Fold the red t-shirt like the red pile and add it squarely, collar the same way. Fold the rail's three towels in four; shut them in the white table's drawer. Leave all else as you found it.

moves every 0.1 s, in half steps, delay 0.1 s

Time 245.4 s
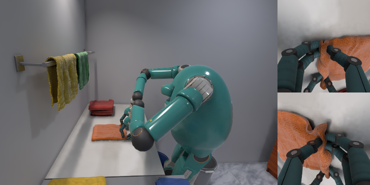C517 R485640493466593485593536510003t500489647i512511645m488507648e520557569 L490641464471595509405472487009t500513647i512485645m488489649e514591385

Ri500497501 Li500503501
Ri500497501m500498498 Li500503501
R496506501i500497501
Ri500497501 Li500503501m500503499
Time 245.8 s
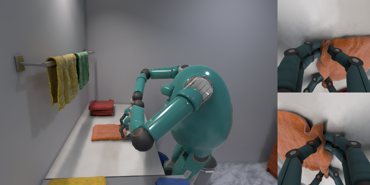C517 R485640493466593485593536510003t500487647i512508646m488507648e520557569 L490641464470595509405472487008t500515647i512489646m488489648e514592385

Ri500496501 Li500503501
R496506501i500501500 L496506499i500503501
R494500500499500498500t500515494i500493497m500489496 L493500498t500496499i500504501
R490492501499500496500t500525487i500486492m500482491 L489492497t500491496i500503499m500507497
R487484500501500496500t500531482i500479489m500476487 L485484499499500498500t500480491i500511495m500515494
